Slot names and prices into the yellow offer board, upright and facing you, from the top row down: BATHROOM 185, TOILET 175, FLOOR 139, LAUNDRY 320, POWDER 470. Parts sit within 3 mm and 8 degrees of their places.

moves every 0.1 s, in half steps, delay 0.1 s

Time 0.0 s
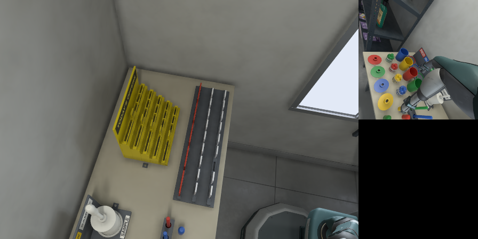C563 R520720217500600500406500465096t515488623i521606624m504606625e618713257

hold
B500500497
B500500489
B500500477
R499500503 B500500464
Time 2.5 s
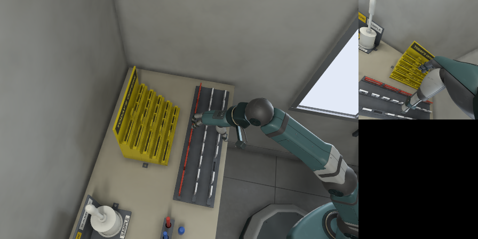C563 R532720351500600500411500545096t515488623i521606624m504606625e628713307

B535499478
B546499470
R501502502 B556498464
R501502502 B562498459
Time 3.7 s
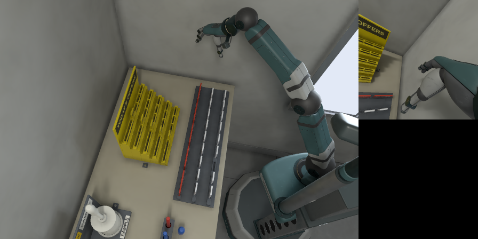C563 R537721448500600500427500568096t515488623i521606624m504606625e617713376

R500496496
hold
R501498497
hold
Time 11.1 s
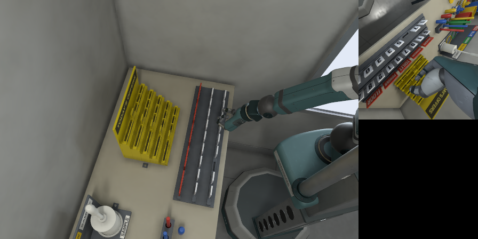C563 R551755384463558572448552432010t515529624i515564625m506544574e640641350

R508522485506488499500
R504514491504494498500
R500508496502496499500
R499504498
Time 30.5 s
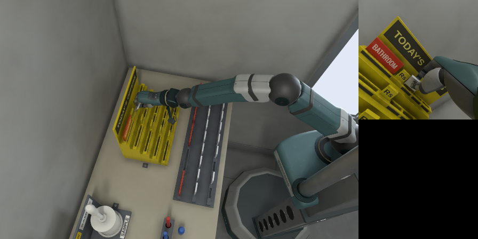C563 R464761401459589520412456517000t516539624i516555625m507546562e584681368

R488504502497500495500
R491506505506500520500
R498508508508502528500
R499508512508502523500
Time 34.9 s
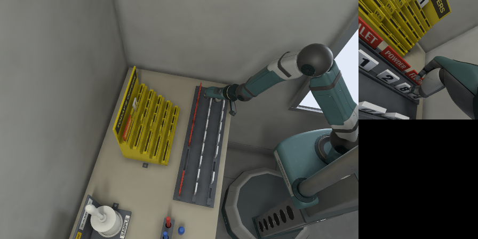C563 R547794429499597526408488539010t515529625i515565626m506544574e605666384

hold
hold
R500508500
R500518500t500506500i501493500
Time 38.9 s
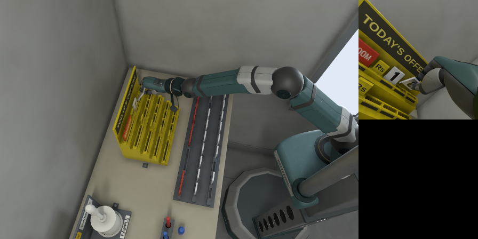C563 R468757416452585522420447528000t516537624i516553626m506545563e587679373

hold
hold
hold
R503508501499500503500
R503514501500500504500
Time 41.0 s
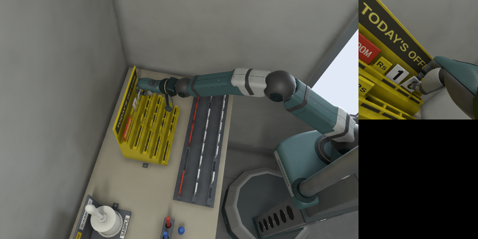C563 R464761417456588520417452529000t515537624i516554626m506545563e583685374

R496506497503500505500
R495510496504500507500
R495512496502500508500
R495512498t503508497i502491497
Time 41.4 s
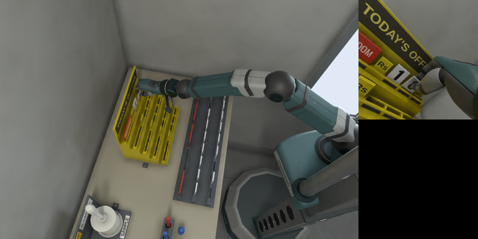C563 R464762417454586521419449528000t514537624i516554626m506545563e583686374

R496510500501500502500t501503499i500497499
Rt501499500i500501500
R498502501t501497501i500502500
R500498500t501495500i500504499
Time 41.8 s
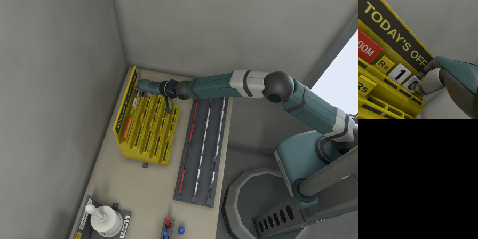C563 R463763417453586521419449528000t514536624i516556627m506545563e583687374

R500496500t501490500i499511499m500499505
R501494497t501492500i499509499m500499504
R502484499t500498500i499505500m500499508
R505472497
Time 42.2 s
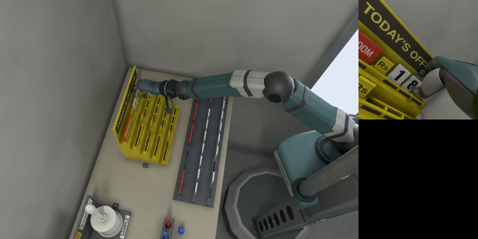C563 R463762417453586521419448528012t515527624i516564625m507544567e583686374

R523466488499500498500m500501504
R545472474499498494500i500499500m500500502
R570496461499498489500m500500502
R585522450498496488500
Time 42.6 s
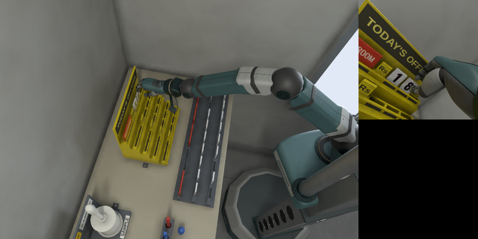C563 R469757413454587520418450528010t515529624i515565626m507543572e587679372

R593538446497496486500m500500502
R594542443497496486500
R596542442497494486500
R597542444499494485500
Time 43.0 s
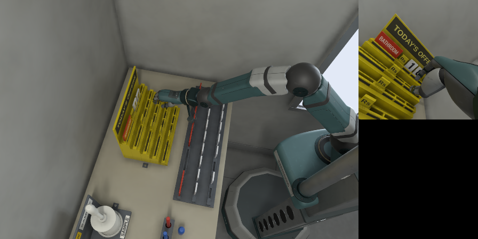C563 R488764402462591517413458526010t515529624i515564626m507543574e594668368

R595542445499494485500
R596542442496494484500
R596542442496494484500
R594542443497494486500
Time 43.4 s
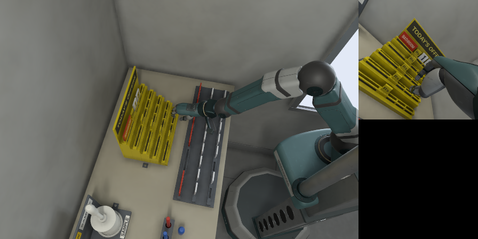C563 R508772391470594515408467523010t515529624i515564626m507543574e600662364

R595542445499492485500
R595542445499492485500
R594542443499492485500
R592542444497492486500
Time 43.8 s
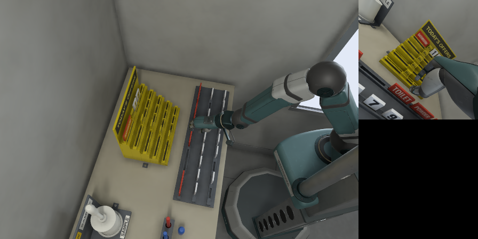C563 R528781379479597513405476518010t515529624i515564626m507543574e604657361

R585540448497492486500
R577540452498492488500
R560538464499492489500
R544536472499494489500
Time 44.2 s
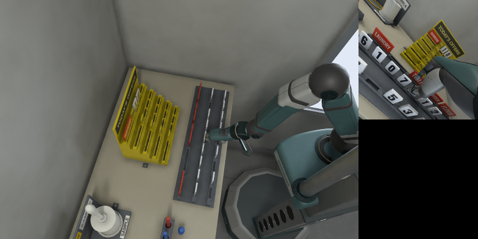C563 R545789369486599511402485513010t515529624i515564626m507543574e605656358

R529528482498496492500
R517518489500498496500
hold
hold
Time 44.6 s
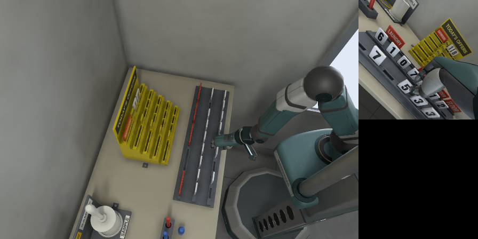C563 R551795366491599510401490511010t515529624i515564626m507543574e602659358

hold
R500508500
R502518499t500505500i500495500
R500530500
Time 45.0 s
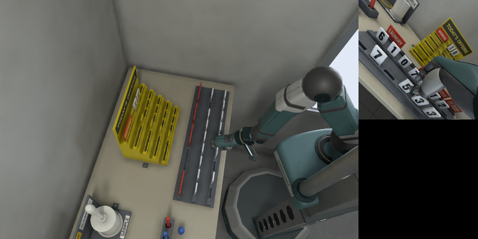C563 R551796366491599510401490511009t515530624i515564626m507543574e601659358

R500534500t500505500i500494500
R500528500t500504500i501494500
R500518500500500500500t500504500i501494500
Rt500504500i501494500
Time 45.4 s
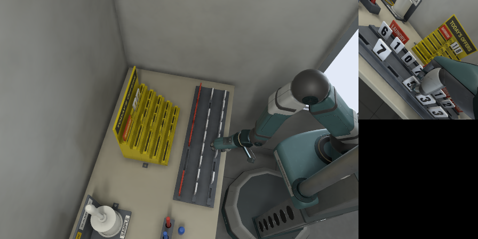C563 R551802366491599510401490511000t515536624i516557626m507543574e596664359

hold
R500502500t501503499i501495498m500500499
Rt501507497i502491496m500500497
Rt501511496i502489495
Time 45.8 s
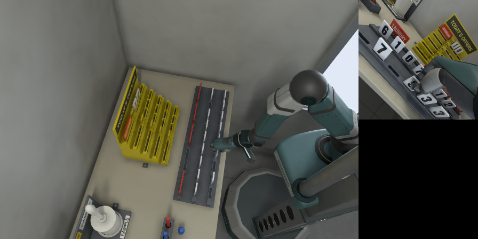C563 R551802366491599510401490511000t515537625i517554626m507543574e595665359

R500498500i501490496m500500497
R502486499m500500497
R502472499m500500497
R500452500m500500497
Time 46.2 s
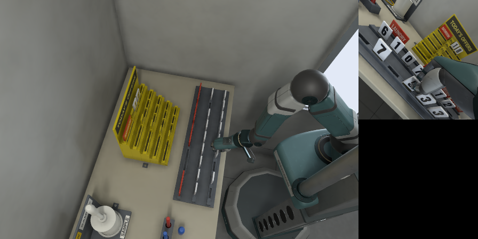C563 R551801366491599510401490511000t515537624i516554625m507543570e595664359

R496434502
R484418513501502502500m500500497
R468414526503504505500
R445428545503506510500m500500497
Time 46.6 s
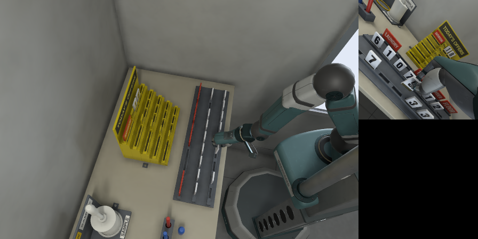C563 R549787367490599510401489511000t515538624i516554625m507544566e607655357

R426450562504508512500
R415464570505510513500
R414468573506508515500t502510497m500501498
R418466571508508516500
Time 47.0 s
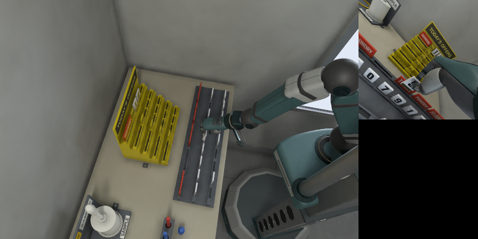C563 R533776379483597514403480517000t515538624i516554625m507544564e612652359

R418466571508506516500
R416466572508506514500
R415468570508506514500
R415466570508506514500
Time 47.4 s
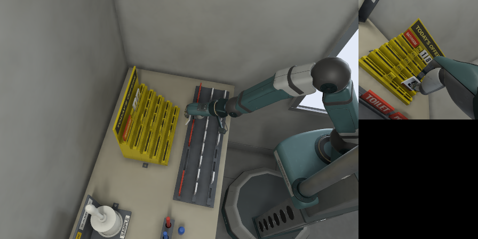C563 R516769394474595520407470520000t515538624i516554625m507545563e607656363

R418468571508506516500
R416468572508504516500
R417468569508504516500
R417466569508504514500
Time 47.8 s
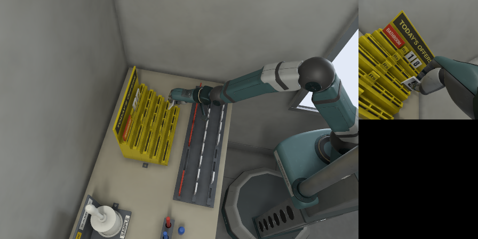C563 R498762409466590526411460521000t515538624i516554625m507545563e601662368

R418468567509504513500
R421476560509502513500
R427484550509502513500
R437494536506500511500
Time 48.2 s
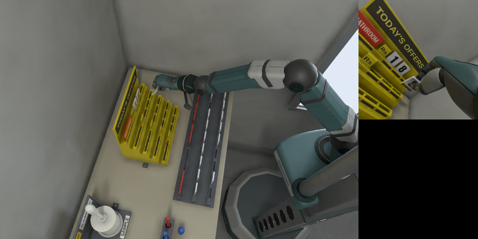C563 R481756422459585532415451521000t515538624i516554625m507545563e594671373

R449502523505500509500
R463506511504498507500
R477506503
R489504501
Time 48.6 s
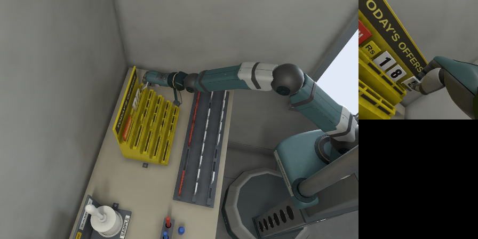C563 R471757426455582534418447519000t515538624i516554625m507545563e588679376

R497506499501500502500
R500504500
hold
hold
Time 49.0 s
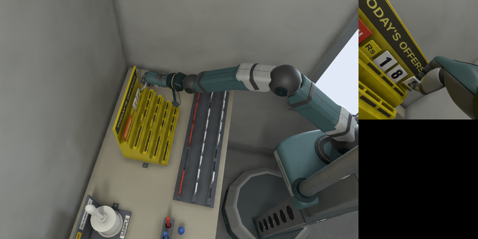C563 R470758426454582534418446519000t515538624i516554625m507545563e587681376

hold
R500508500499500498500
R500514500497500495500
R500514500
R499510498
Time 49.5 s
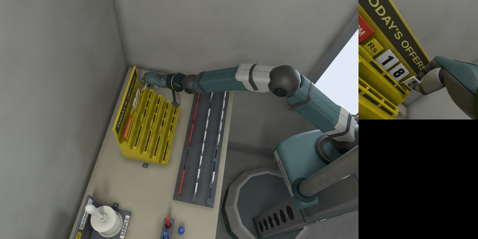C563 R470759426455583534417448519000t515538624i516554625m507545563e587682376

R499508494
R495504491499498498500
R492502493495498487500
R488500499490500476500
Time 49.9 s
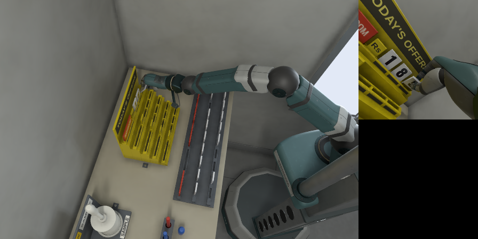C563 R470761425457584533416449519000t515538624i516554625m507545563e586683376

R484498504486500469500
R485498506487500471500
R488504502496500493500
R492508502508500519500
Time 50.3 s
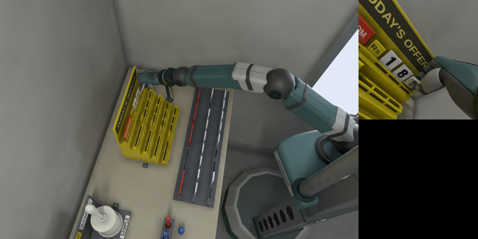C563 R467761426473593525408468522000t515538624i516554625m507545563e584687377

R497508504512500527500
R500508509510500522500t504510497
R499508507507500512500
R500504504503500505500
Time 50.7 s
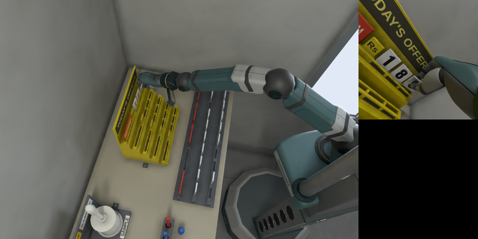C563 R466762427460586531414453520000t515538624i516554626m507545563e584687377

hold
hold
R499506503502500504500
R498510505502500508500
